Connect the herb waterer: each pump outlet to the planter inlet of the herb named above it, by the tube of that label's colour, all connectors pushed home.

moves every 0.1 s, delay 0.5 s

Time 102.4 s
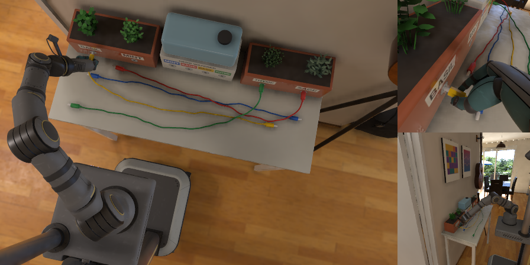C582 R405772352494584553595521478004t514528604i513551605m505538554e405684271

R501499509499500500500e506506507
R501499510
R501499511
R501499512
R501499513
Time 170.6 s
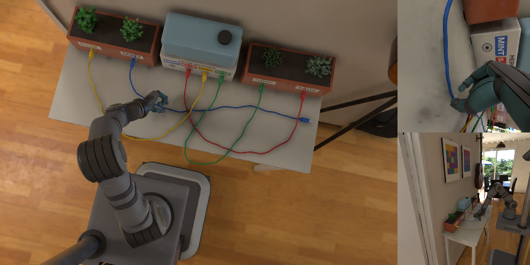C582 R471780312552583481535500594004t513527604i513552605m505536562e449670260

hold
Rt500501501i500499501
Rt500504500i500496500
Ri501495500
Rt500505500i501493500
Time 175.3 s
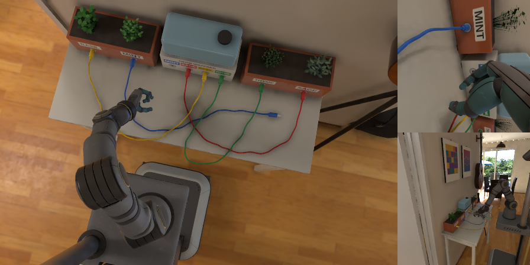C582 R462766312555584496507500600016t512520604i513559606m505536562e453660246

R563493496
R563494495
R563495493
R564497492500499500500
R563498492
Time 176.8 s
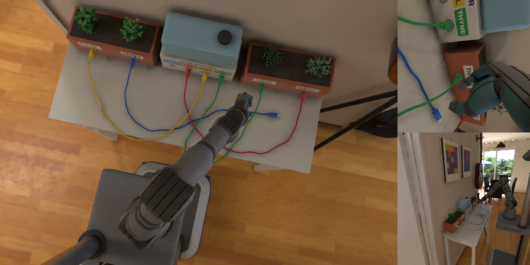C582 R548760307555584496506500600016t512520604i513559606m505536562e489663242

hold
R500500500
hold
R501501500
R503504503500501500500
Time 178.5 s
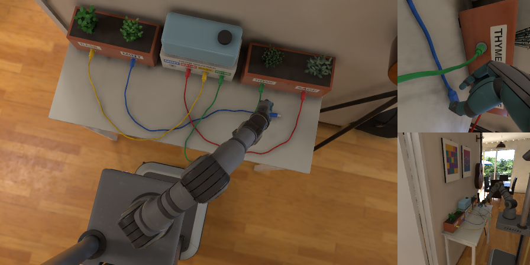C582 R566780306555583494511500599016t512520604i513559606m505536562e505678249

R500501500t500505500i500495500
Ri500494500
Rt500504500i500494500
Rt500504500i500494500
R500498499i501493500
R500493498t500504500i501493499
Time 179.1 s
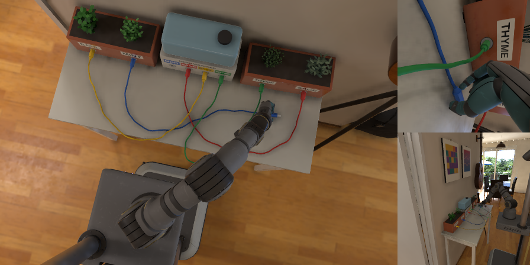C582 R567781306555583494511500599012t513522604i513557606m505536562e506679250

R499486497t500503499
R495477496501498500500t501510497i501490496m500500498
R490470495503496499500m500500497
R482468494507492498500t501508498i501494498
R474472494510488498500m500500497
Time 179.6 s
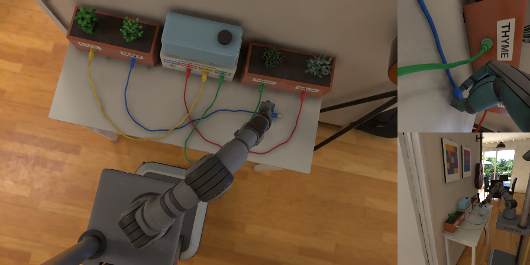C582 R567781306555583494511500599006t513525605i513551606m505536562e505678249

R468479496512485497500t501508498i501493498e500486464
R464486498512483496500t501510497i502491497m500500497
R462491499512482495500t501511496i502489496
R461493499512481494500t501513496i502487495m500500497
R460493500511481494500t501514495i502486494
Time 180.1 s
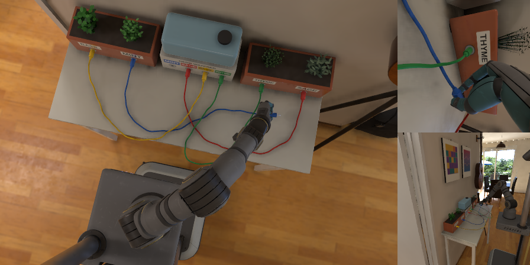C582 R561769304557582504503493600005t513526604i513550606m505537559e503670239

R459493501510481494500t502516495i503485494m500500498
R458494504508481493500m500500498
R457496507507480493500t502514496i502488496m500501498
R456497510504480492500t502508497i499492497
R455497512502479492500t502506498i499494498
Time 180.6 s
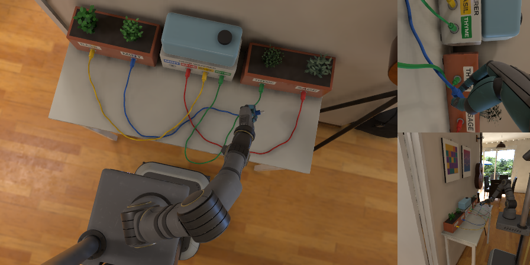C582 R546764304558575532478477595004t513526604i513549605m505537556e502667231

R455498515499480492500
R455499517497479493500t502507498
R456500519494480494500
R456500519492480495500e491496508
R457501520491481496500e491497508
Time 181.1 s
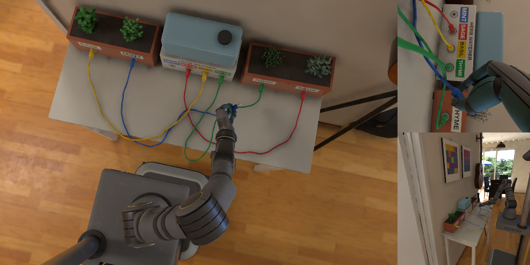C582 R527761307552564556448472581005t512526604i514550605m505538553e502666230

R459502520489481497500e492498509
R461502520488481497500
R461502519487482498500
R463502519487483499500
R464502519486483500500
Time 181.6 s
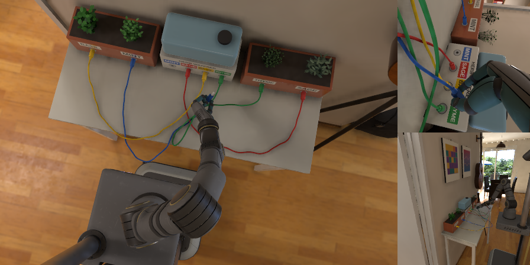C582 R506761315539564566423484562005t513526604i514550605m505538553e498664233

R465503520486484501500
R466506520487485501500
R472513520490488501500t502509498i500493498
R480520518492491501500t503510497i501491497
R489522514t502512497i501490497
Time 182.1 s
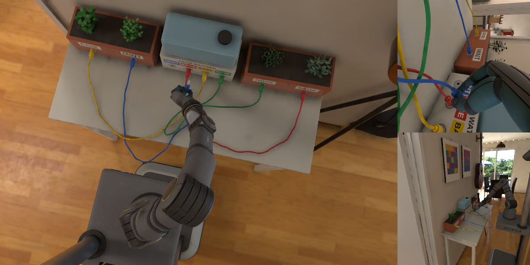C582 R488762323523575562408496539005t513526604i514550605m505538553e494664239

R496519509498498501500t503513496i502488496
R499511504t502511497i502490497
Rt502509497i501491497
Rt502507498i501494498
R501500500
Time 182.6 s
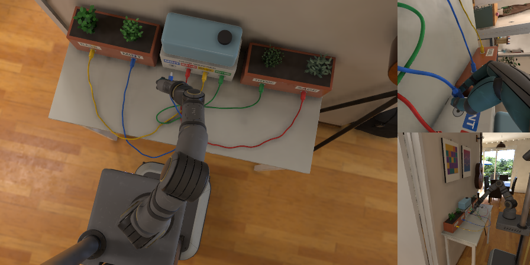C582 R475768332511585552402500521005t513526604i513550605m505538553e492669250

hold
Rt501507498
R501500503498501500500
R501499506497501500500
R501499508496501501500
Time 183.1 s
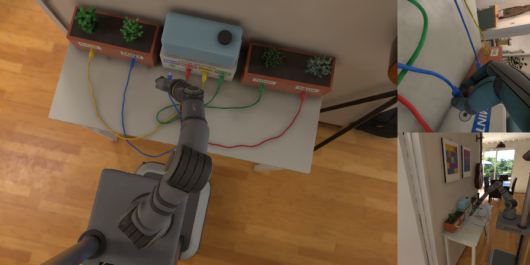C582 R474772333510585551402500520005t514526604i513550606m505538553e494673254

R501499509496501501500
R502500510496501501500
R502500510
R502500509
R502500507
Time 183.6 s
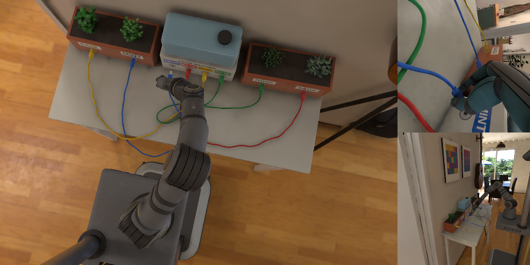C582 R474772335511586549402500521005t514526604i514550606m505538553e493673255

R502500505
R501499505
R501499505
R501499505
R501500504
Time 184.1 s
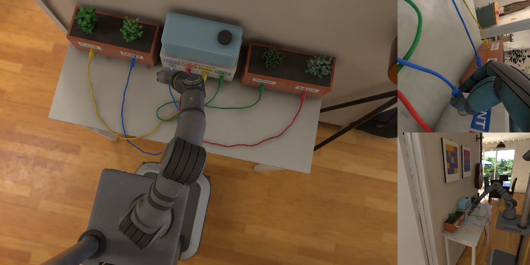C582 R475772339510589545402500521005t514526604i514550606m505538553e491675259

Rt501508498i501493498
Rt501510497i501491497
Rt501512497i501490497
Rt500513496i501488496
Rt501514495i502486495
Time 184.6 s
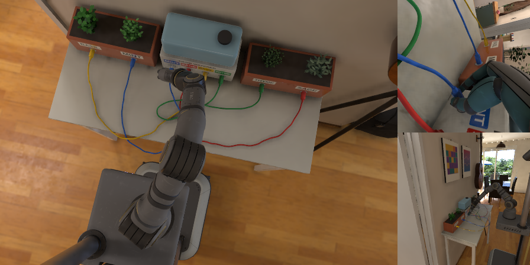C582 R475772341510589545402500521005t514526604i514550605m505538553e491675260

Rt501518493i503482492
R502499502499501500500t502526489i505475488
R502499503498501501500t502526488i505474487
R503499504t502527488
R504499506498500500500
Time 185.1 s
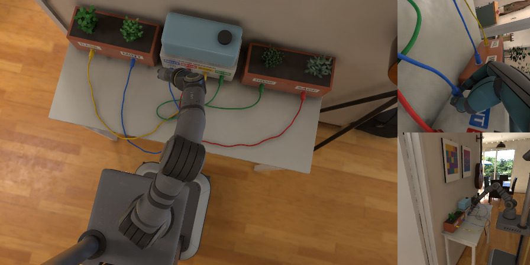C582 R475772341510589545402500521004t514527604i513550605m505538553e491676260

R504499508
R504499509
R504500509
R505500510
R505500511501501500500
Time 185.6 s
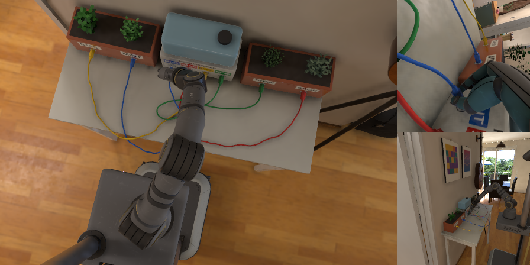C582 R476772341510590543402500522003t514528604i514549605m505538553e490676261

R505500512
R505500510
Rt500526488i504473485
hold
hold
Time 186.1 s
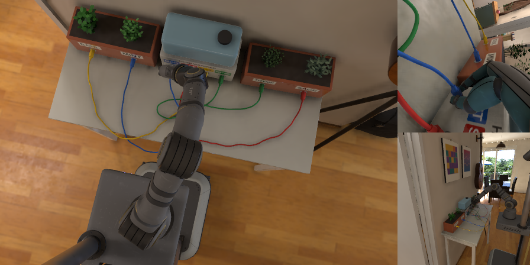C582 R476772343509590542402500521003t516528604i514550605m505538553e489677263

R504500504
R503500501
R503500498
R502500497
R502500497
hold
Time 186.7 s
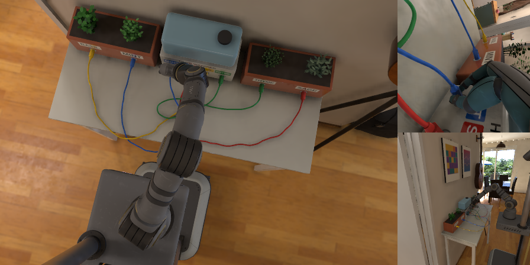C582 R476772344509590542402500521003t517528604i515549605m505538553e489678263

hold
hold
Rt502513495i502485494
R503499500t501500500i500499500
Rt500499500i500501500
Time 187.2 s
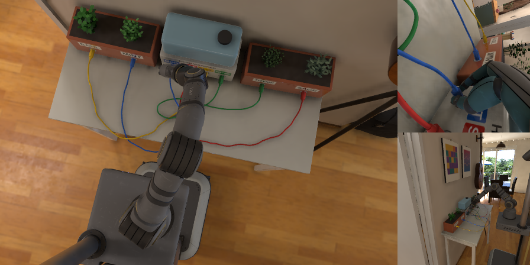C582 R476772343510590543402500522003t514528604i514550605m505538553e490677262

Rt500498500i500501500
Rt500498500i500500499
R501500500t500497500i500501499
Rt499492500i500507499m500499503
Rt498491500i499510499m500500505
Rt499493501m500500505
Ri499503500m500500505
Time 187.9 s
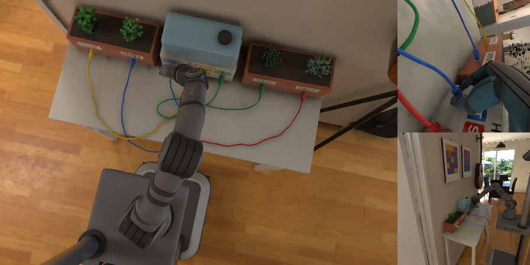C582 R477772343510590543402500522007t515527604i514554606m505538553e490677262

Rm500500504
Rt500499500m500499504
R500496498
R499491496
R498483490e498487488
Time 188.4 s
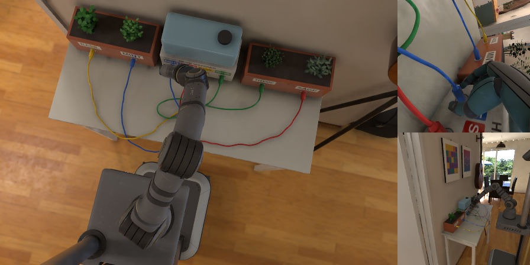C582 R477772343510590543402500522019t513518604i513563605m505537557e490677262

R497475484e495480481
R495469475e490473473
R493466466e484469466
R492468461
R493474461
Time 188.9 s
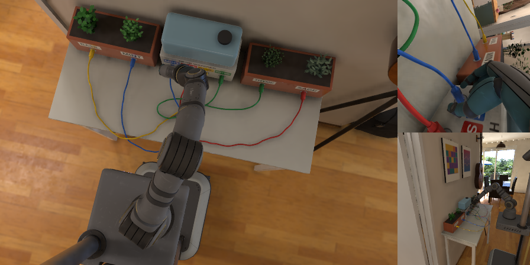C582 R477770342510590543402500522021t513516605i513563605m505536562e489674260

R494482467
R495489476
R497494485
hold
hold
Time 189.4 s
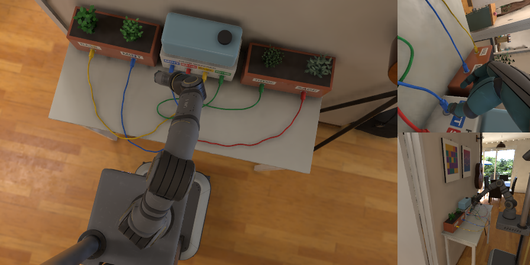C582 R474756329510590543403500522021t513516605i513563605m505536562e482662246

hold
hold
hold
hold
hold
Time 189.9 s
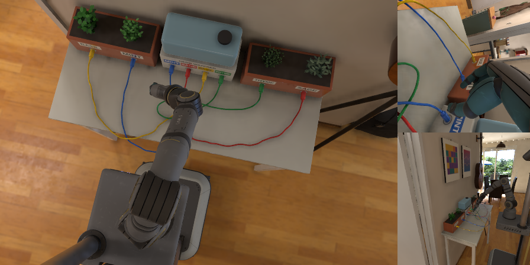C582 R472752321510590543402500522021t513516605i513563605m505536562e479658240

hold
hold
hold
hold
hold
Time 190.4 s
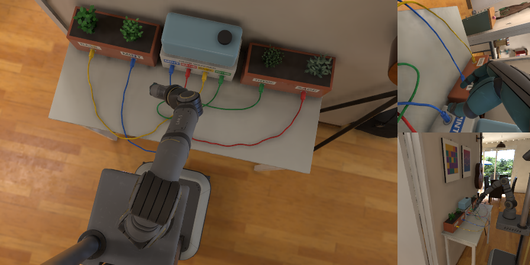C582 R472752321510590543402500522021t513516605i513563605m505536562e479658240

hold
hold
hold
hold
hold
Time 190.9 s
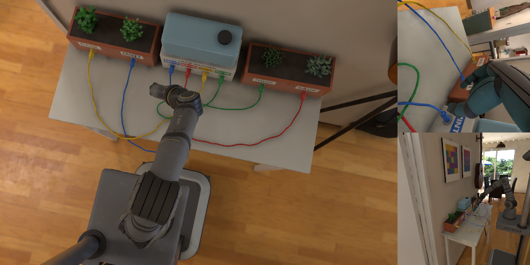C582 R472752321510590543402500522021t513516605i513563605m505536562e479658240

done
